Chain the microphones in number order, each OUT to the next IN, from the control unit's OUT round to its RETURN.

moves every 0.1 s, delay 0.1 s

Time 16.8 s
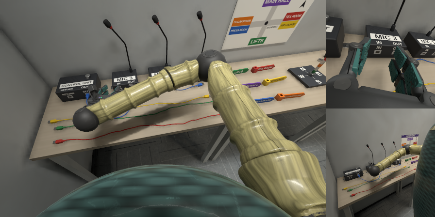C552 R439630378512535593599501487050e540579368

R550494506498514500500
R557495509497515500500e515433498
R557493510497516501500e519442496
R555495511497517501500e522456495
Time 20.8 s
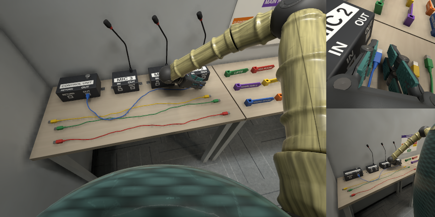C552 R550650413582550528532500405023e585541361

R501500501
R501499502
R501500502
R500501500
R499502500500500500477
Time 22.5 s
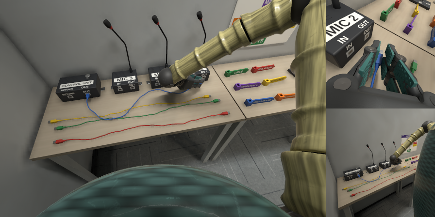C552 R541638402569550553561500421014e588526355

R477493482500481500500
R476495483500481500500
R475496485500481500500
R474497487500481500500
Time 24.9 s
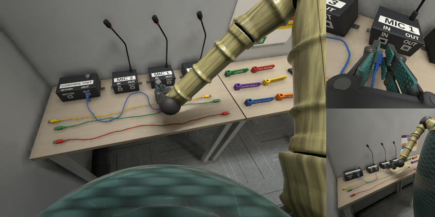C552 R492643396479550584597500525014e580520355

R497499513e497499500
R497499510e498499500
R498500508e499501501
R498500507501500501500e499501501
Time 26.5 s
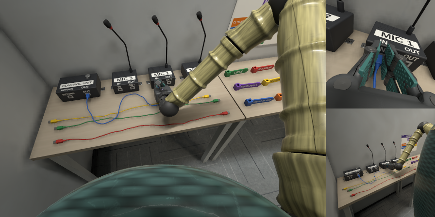C552 R490643404477530592597500524014e577531360

R500500500
R500500498
hold
hold
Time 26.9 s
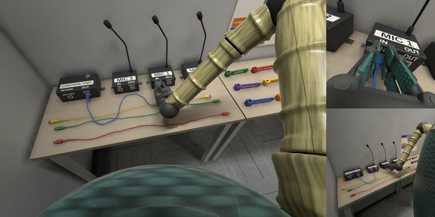C552 R490644403477528593597500525014e577532360

R500500500500500500500
hold
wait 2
R500500500500500500516
hold
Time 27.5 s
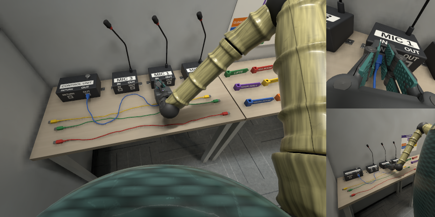C552 R490644403476528593597500525018e577532360

hold
hold
R500497497
R502491491499500499500
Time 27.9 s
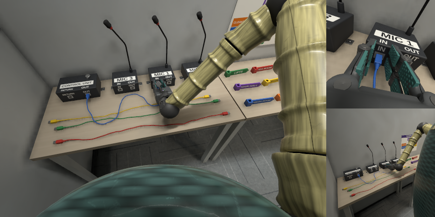C552 R490644403476528593597500525030e577531360

R505485486497502499520
R511482484496506499500
R517484485496511499500e503483493
R522489488496516499500e500490496
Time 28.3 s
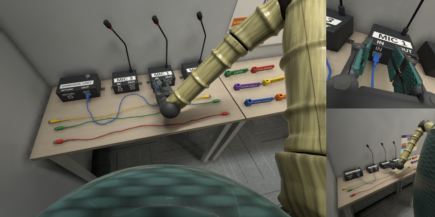C552 R494638398482532593598499519050e580525357

R525493491497519500500e500497499
R526494492498520500500
R526495493498520500500
R526496493497520500500
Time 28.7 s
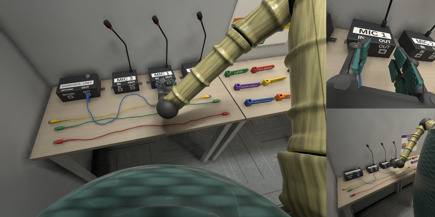C552 R506634393510537592599500489050e581524357

R527497494497520501500
R526498495498520501500
R526499496498520501500e505507501
R526500497498520501500
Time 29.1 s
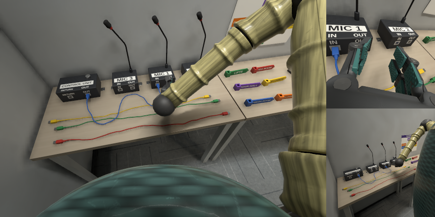C552 R517633391535541584592500461050e584527357

R526501498498520501500
R526503499498520501500
R526504499498520501500
R526504499498520501500e504502500
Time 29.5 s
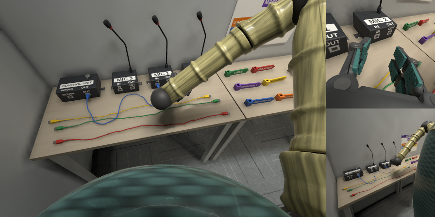C552 R529634390557544569577500436050e589531357

R526505499498519502500e497492498
R525505500499519502500e494488498
R525505500499520502500e495490498
R525506500498520502500e495488497
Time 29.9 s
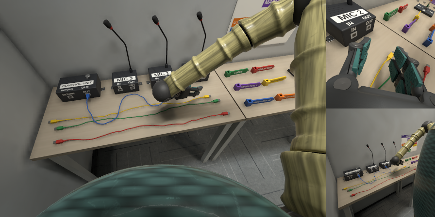C552 R539637390571547552559500419050e587528356

R525507500498519502500e496490497
R523506501499518502500e504498498
R519505501499515502500e509504499
R514504501499511502500e505501499
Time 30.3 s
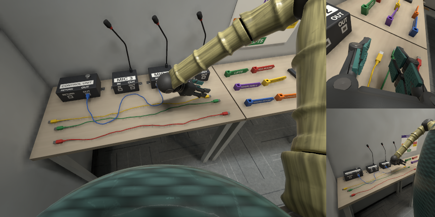C552 R549639391581550530535500406050e588526355

R508502500500506501500e499497499
R503500500e498496499
R501500500500501500500
hold
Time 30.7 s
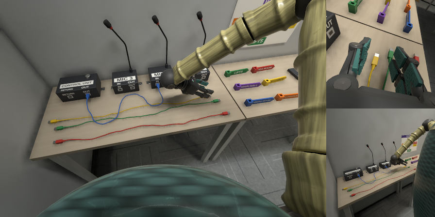C552 R552640391583551523527500404050e588525355

hold
R499505501500502500480
R500512502500504500500
R504519503500504500500
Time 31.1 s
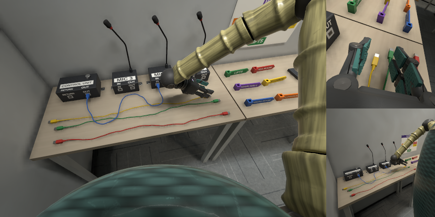C552 R552643391583551520524500403029e587528356

R507521503500503500500
R507517502500502500500
R505511502
R502506500
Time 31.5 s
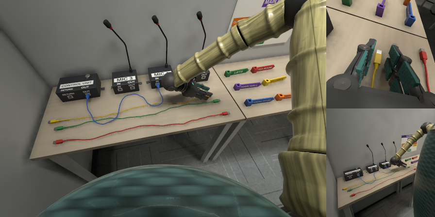C552 R555649392584551518520500402030e587533358

hold
R500501499500500500470
hold
hold
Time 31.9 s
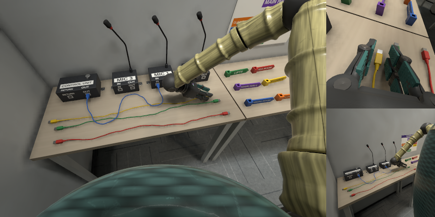C552 R555650392584551517520499402014e587533358

R500501501
R500500501
R500493500501498500500
R500485499501495500500
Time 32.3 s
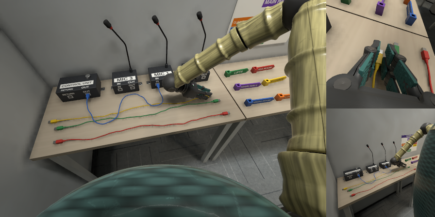C552 R555649392584551518521500402014e587532358

R499480498500490500500
R497481500500486500500
R496487502500483500500
R496491503500482500500
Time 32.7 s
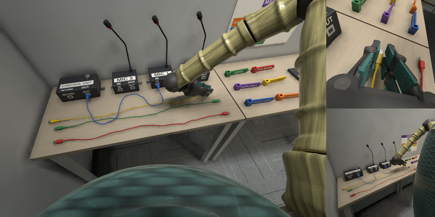C552 R554642392578551537543500410014e589524354

R496494503500482500500
R496494503500481500500
R496495503500481500500
R496495503500481500500
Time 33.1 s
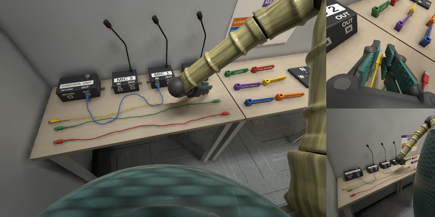C552 R553639394566551555563500423014e592518350

R496496502500481500500
R495497502500481500500
R496498502500482500500
R496498503501482500500
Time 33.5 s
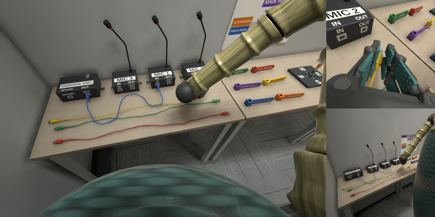C552 R551638395547551572584500446014e597514346

R496498502500481500500
R496499501500481500500
R496500501500481500500
R496501501500481500500e518495488
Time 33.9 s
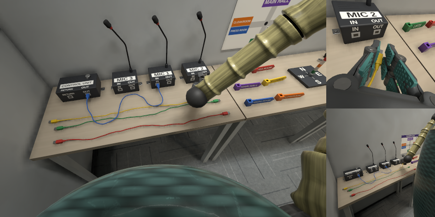C552 R549638395528551581595500468014e604511342

R496501502500481500500e520495487
R496500502500481500500e524497485
R496502502500481501500e524499485
R496503503500481501500
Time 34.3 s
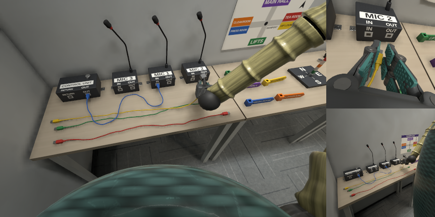C552 R547639396504551586600500495014e613510336

R495505507500483500500
R495507510500485500500
R495509512500488500500
R496508511500492500500
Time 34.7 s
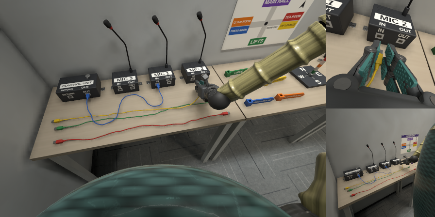C552 R545642400485551585598500518014e620513333

R498505507500496500500
hold
hold
hold
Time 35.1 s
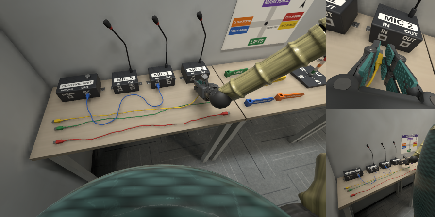C552 R544643401482551584598500521014e621514333

R497499508498500500500
R495499517496500499500e485491505
R494500520e484492506
R495500519e489497506
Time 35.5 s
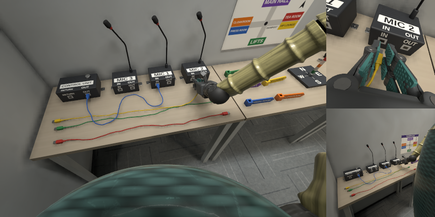C552 R543643408482554582598500521014e617512335

R497499514e493500504
R498499510e496500503
R498499508e497501502
R498499507501500501500e499501502
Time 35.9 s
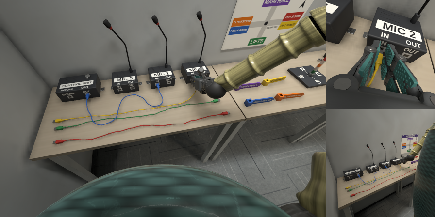C552 R542643413482554582598500521014e615512336

R499500503506500502500
R500500500512500502500
R500499500516500503500
R500498502516500503500
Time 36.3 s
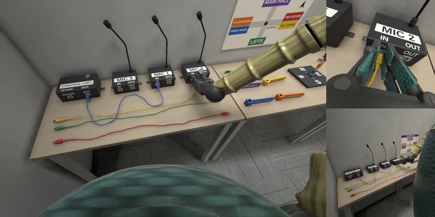C552 R542644413481542589598500521014e619521338

R499497506512500502500
R497497511
R496497513
R496497515
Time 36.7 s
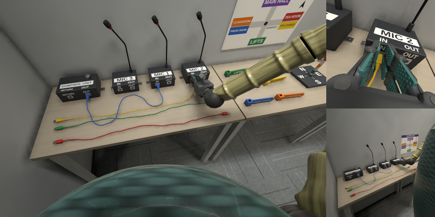C552 R541644415480535592598500521014e621526340

hold
R498498511
R499499506
R499499501e500503502
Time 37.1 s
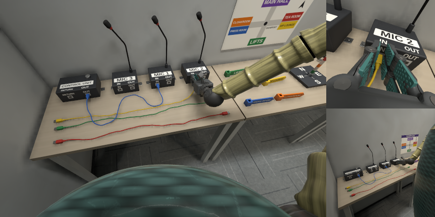C552 R541644415480535592598500521014e621526340

R500499499
R500498498
R500498498
hold
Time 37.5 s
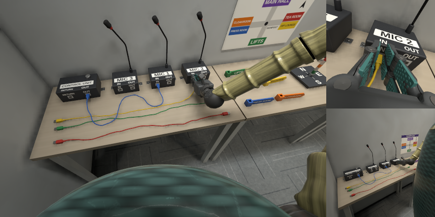C552 R541644414480533592598500521014e621527340

hold
R500499499500500500500
hold
R500499499
hold
R500499500
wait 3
R500500500500500500516
hold
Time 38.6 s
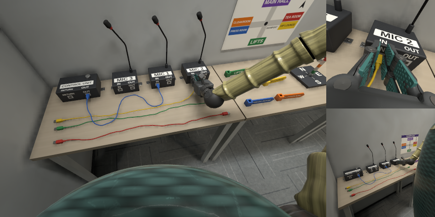C552 R541644415480533592598500521014e621527340

hold
hold
R500498498
R500492492499500500500
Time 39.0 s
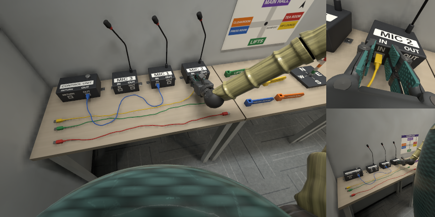C552 R541644414480533592598500521030e621527339

R499485486498499499520
R490482480497497499500
R477482478496494499500e493477493
R462487479497491499500e483482502
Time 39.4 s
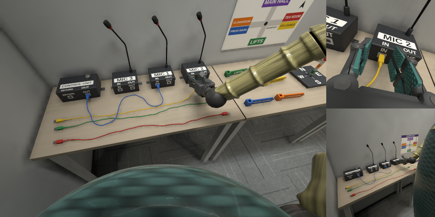C552 R537637407476537590597500526050e621519336

R451491479498488499500e479489508
R447494479499487500500e477493511
R447494480499486500500e476494511
R447494480499486500500e475494511
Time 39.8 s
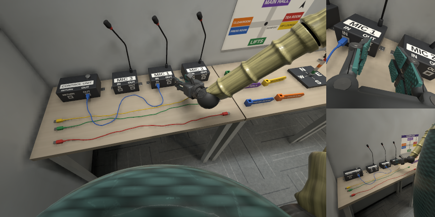C552 R516634398461539583590500543050e611515340

R447493479499487500500e474494511
R447494479499487499500e473495511
R447495480499486499500e472495510
R447496481499486500500e470497511
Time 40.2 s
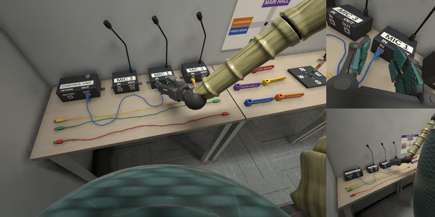C552 R490631388444541572579500561050e599512345

R447497481499486500500e469498511
R447498482499487499500
R446500482499487499500
R446501482499486499500e468504511
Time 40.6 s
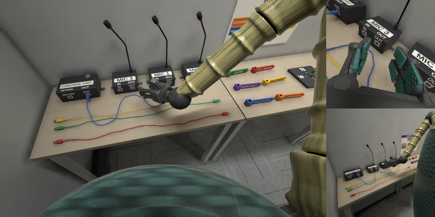C552 R470631381433543561568500574050e585512350

R447501483500486500500e467504510
R447501483500486500500e466505510
R446503483499487499500
R446504484499487499500
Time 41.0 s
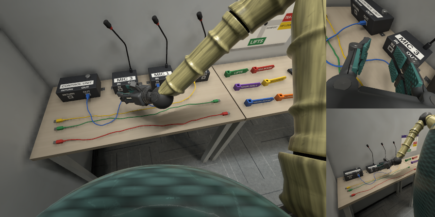C552 R447632373423544546552500586050e569514354

R446504484499487499500e468512509
R447503484500487499500e467512508
R447504484500487499500e469514508
R447505485499487499500e470518508
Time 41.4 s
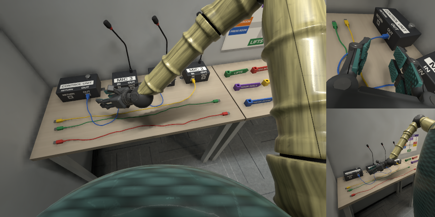C552 R424634366417546531534500594050e554519358

R447506485499486500500e469519507
R447506486500487500500e469521507
R447507486500487499500e470525508
R447506486500487499500
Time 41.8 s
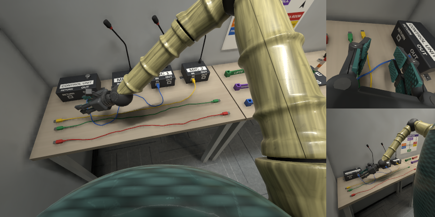C552 R401636360413547514515500599050e540527360

R449506487500488499500
R452507487500488499500
R458506489500490500500
R469505493500493500500
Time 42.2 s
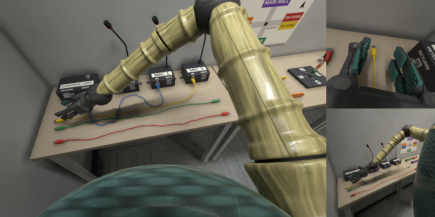C552 R381639354412548498498500600050e529541363

R481503496500495500500
R491500499
hold
hold
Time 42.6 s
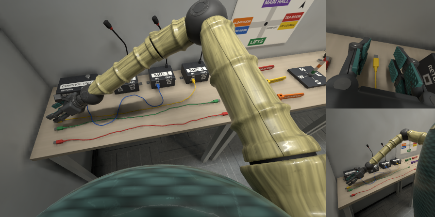C552 R375640353413548494494500600050e527546364

hold
R500503500500498500480
R499506500500495500500
R499509501500491500500
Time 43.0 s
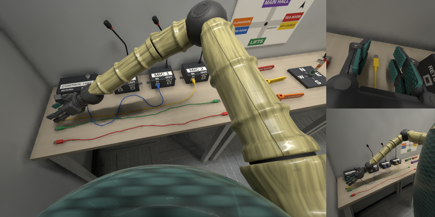C552 R375642352413549490489500599030e528550365

R499511502500489500500
R497516502500491500500
R494519500500494500500e504546503
R493517498500497500500
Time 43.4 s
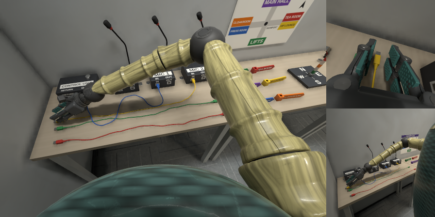C552 R373648353415549480477500597030e533570367

R495512499
R497504499
R499501499
hold
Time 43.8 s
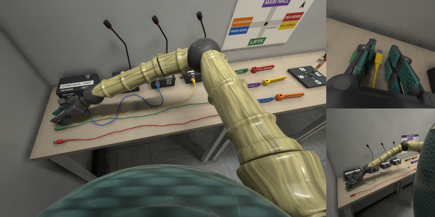C552 R372650352415549480477500597030e532574367

R500500500500500500470
hold
hold
hold
R500499500
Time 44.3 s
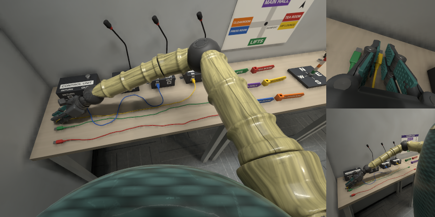C552 R372650352415549480477500597014e532574367

R501492500500501500500
R504484499500503500500
R512477501500507500500
R523475503500511500500
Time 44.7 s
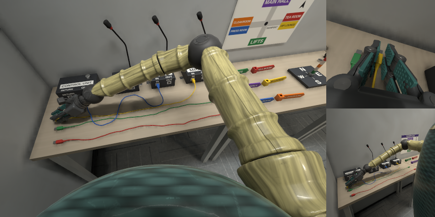C552 R373646352414548482480500598014e532563367

R536480509500514500500
R546488513500517500500
R550493515500518500500
R550494515500518499500
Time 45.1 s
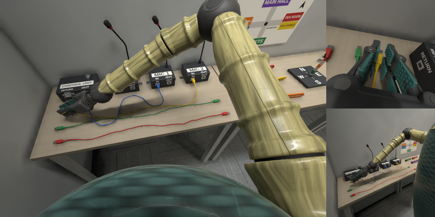C552 R390639357412548502502500600014e537534362

R550494515500517499500
R551494515500517499500e511460485
R551496514500518500500e510466486
R550497513500518500500e511472488
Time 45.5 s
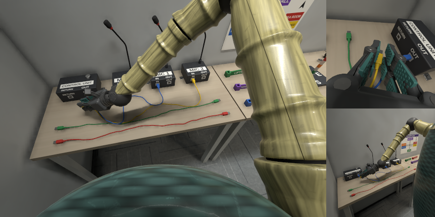C552 R412636363416548524528500596014e542517356

R550498514500517499500e513477490
R551499514500517499500e514481491
R551501513500517500500e515486493
R551502513500517500500e516489494
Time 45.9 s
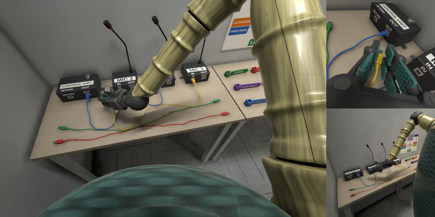C552 R434635370425548545551500586014e550509353

R551502513500517500500e517491495
R551502513500517499500e518494496
R551504512500517499500e518496497
R551505513500517500500e518498498
